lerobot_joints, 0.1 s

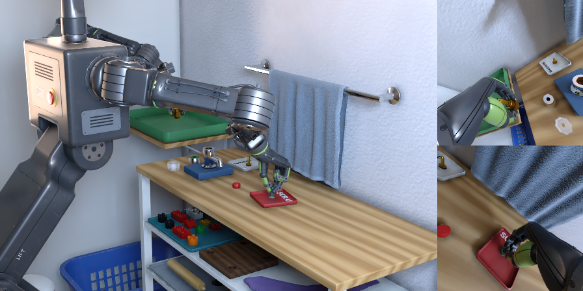R joints 79 55 -108 110 -146 56 -98, 494 -240 34, 0 0 -100, 100 -6 0, 0, tips 16 41 124, 23 60 125, 7 49 125, -10 41 61, -21 40 55. L joints 108 59 -116 122 55 -65 79, 477 236 174, 0 1 -100, -100 -9 0, 20, tips 15 -29 124, 24 -65 125, 5 -64 126, -10 -43 56, -22 -42 51. Torso joints 383. Base. Camera -691 -1605 681, 57 78 -28, 81 -59 0
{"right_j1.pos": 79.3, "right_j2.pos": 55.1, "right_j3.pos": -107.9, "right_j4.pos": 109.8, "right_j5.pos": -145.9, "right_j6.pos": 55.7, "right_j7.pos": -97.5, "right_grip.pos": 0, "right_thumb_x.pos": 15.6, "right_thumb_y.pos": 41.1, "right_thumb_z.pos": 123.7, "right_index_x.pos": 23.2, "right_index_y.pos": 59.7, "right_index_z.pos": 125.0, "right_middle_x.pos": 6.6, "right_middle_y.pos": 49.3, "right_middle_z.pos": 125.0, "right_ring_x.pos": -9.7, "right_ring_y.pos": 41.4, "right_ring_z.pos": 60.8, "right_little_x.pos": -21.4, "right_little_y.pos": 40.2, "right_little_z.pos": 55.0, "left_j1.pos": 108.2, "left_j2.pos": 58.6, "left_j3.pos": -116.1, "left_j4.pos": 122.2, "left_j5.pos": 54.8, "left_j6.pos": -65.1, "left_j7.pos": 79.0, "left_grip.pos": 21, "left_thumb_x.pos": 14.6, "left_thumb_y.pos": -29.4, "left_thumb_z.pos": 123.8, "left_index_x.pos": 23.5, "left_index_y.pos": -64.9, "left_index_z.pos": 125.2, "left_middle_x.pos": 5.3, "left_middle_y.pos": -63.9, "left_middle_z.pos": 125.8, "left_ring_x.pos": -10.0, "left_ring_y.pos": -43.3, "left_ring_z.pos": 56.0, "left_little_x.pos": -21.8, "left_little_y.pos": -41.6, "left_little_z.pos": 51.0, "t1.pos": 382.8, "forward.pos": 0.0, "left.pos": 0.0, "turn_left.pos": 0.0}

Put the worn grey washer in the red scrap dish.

{"right_j1.pos": 78.9, "right_j2.pos": 55.0, "right_j3.pos": -107.9, "right_j4.pos": 109.6, "right_j5.pos": -146.3, "right_j6.pos": 55.5, "right_j7.pos": -97.2, "right_grip.pos": 0, "right_thumb_x.pos": 15.9, "right_thumb_y.pos": 44.3, "right_thumb_z.pos": 122.5, "right_index_x.pos": 22.9, "right_index_y.pos": 58.1, "right_index_z.pos": 124.6, "right_middle_x.pos": 6.4, "right_middle_y.pos": 48.7, "right_middle_z.pos": 124.4, "right_ring_x.pos": -9.8, "right_ring_y.pos": 41.1, "right_ring_z.pos": 60.9, "right_little_x.pos": -21.1, "right_little_y.pos": 40.2, "right_little_z.pos": 55.0, "left_j1.pos": 108.2, "left_j2.pos": 58.6, "left_j3.pos": -116.1, "left_j4.pos": 122.1, "left_j5.pos": 54.9, "left_j6.pos": -65.1, "left_j7.pos": 79.0, "left_grip.pos": 6, "left_thumb_x.pos": 15.4, "left_thumb_y.pos": -48.3, "left_thumb_z.pos": 117.8, "left_index_x.pos": 22.6, "left_index_y.pos": -56.2, "left_index_z.pos": 122.3, "left_middle_x.pos": 5.3, "left_middle_y.pos": -53.7, "left_middle_z.pos": 122.0, "left_ring_x.pos": -10.3, "left_ring_y.pos": -42.8, "left_ring_z.pos": 55.5, "left_little_x.pos": -21.1, "left_little_y.pos": -40.8, "left_little_z.pos": 51.3, "t1.pos": 382.8, "forward.pos": 0.0, "left.pos": 0.1, "turn_left.pos": 0.0}
